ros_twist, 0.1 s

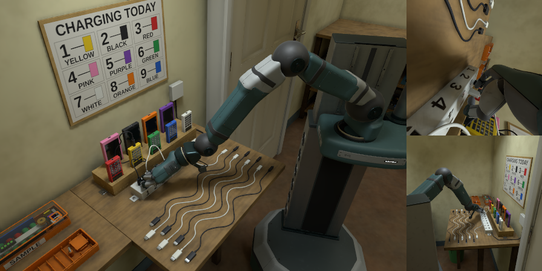R 328 -678 44, -26 -82 -51, 96 -29 -3, 15, tips 17 27 107, 17 69 107, 7 44 69. Base. Camera 1012 -327 749, -79 -18 -59, -22 97 0

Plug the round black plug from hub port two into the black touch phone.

twist: {linear: {x: 0.052, y: 0.123, z: 0.063}, angular: {x: 0.03, y: 0.10, z: 0.17}}
gripper: {position: 0.015}
thumb: {thumb_x: 0.000, thumb_y: 0.000, thumb_z: 0.000}
index: {index_x: 0.002, index_y: -0.012, index_z: 0.007}
middle: {middle_x: 0.000, middle_y: 0.000, middle_z: 0.000}
cmd_vel: {linear: {x: 0.000, y: 0.000}, angular: {z: 0.00}}
